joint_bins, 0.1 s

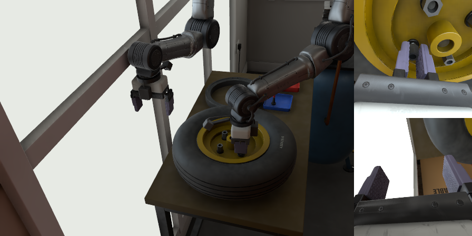R joints 6 1 13 101 -1 -106 -13, 420 -316 252, 0 0 -100, 0 100 0, 94. L joints 18 -5 -51 62 11 -78 144, 390 -52 117, 0 0 -100, -99 -11 0, 16. Torso joints 655. Camera 1198 94 837, -74 -32 -59, -33 94 -10

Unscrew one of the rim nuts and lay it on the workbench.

128 128 128 128 128 128 128 255 126 127 132 128 125 128 150 0 128
